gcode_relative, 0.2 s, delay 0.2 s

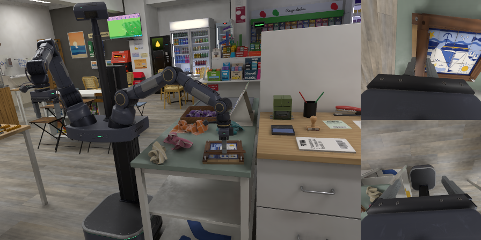R 446 4 306, 0 0 -100, 0 -100 0, 110. L 180 785 66, 0 0 -100, -99 -14 0, 27. Base. Camera 1325 973 576, -90 -32 -28, -31 95 -8

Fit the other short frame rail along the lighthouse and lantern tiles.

T2 G91 G1 X2.2 Y-0.5 Z-4.7 A0.0 B0.0 C0.0 S18.8
